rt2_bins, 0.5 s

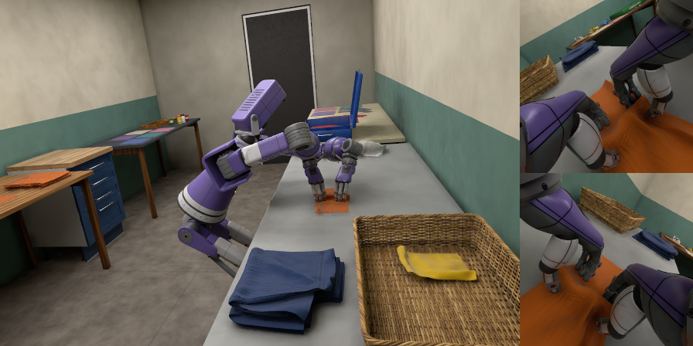R 447 -58 15, 12 0 -99, 23 -97 3, 29, tips 16 29 123, 21 71 124, 5 75 124, -13 72 122. L 527 -59 16, -12 2 -99, 24 97 -1, 43, tips 15 -19 124, 21 -77 125, 4 -77 125, -12 -78 121. Base. Camera 561 -1602 608, -23 93 -28, 97 20 -12

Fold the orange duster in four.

0 128 127 128 128 128 128 171 128 125 129 128 128 129 127 127 128 128 127 128 128 128 128 128 128 128 120 128 126 128 128 129 128 127 128 127 128 132 128 128 128 128
